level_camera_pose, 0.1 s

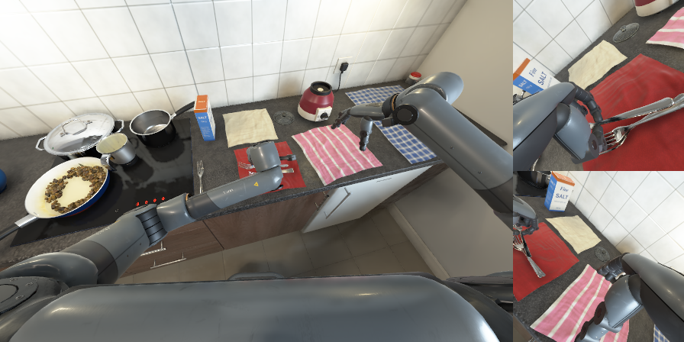R 304 401 423, 0 100 -1, -46 0 89, 96, tips 17 -13 122, 29 106 123, 6 107 125, -18 107 121. L 12 559 413, 0 100 0, 26 0 -97, 0, tips 17 -36 107, 24 -53 109, 6 -44 65, -13 -41 58. Base. Head -2 55. Camera 1520, 0 82 57, 100 0 0
R576600356500600499454500589096t500500500i500500500m500500500r500500500 L503640353500600500526500403000t500500500i500500500m500500500r500500500 B500500500 E500500

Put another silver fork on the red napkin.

L508640353500600500540500408000t501497499i500504498
